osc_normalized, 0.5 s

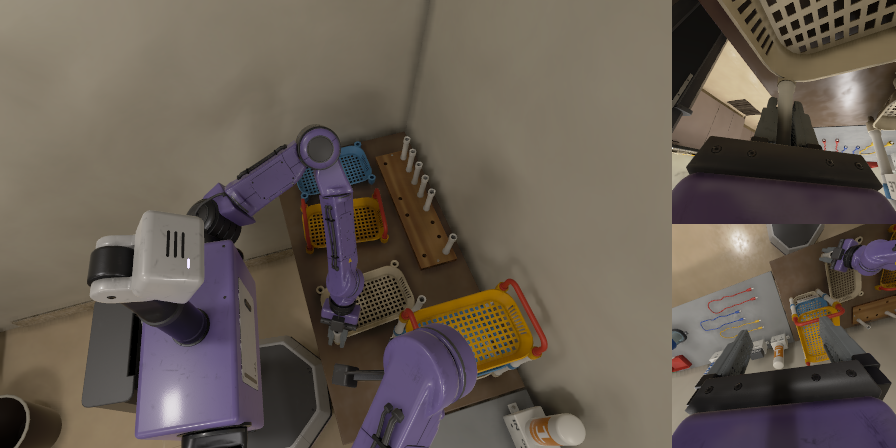R 388 -167 1398, 0 0 -100, 0 100 0, 94. L 309 30 912, -18 -47 -86, 92 -38 1, 21. Base. Camera 292 -225 2051, 5 47 -88, 99 -15 -2

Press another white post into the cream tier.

[0.000, 0.000, 0.000, 0.000, 0.000, 0.000, -1.00, 0.004, 0.005, 0.038, 0.003, -0.005, 0.000, 1.00, 0.000, 0.000, 0.000]
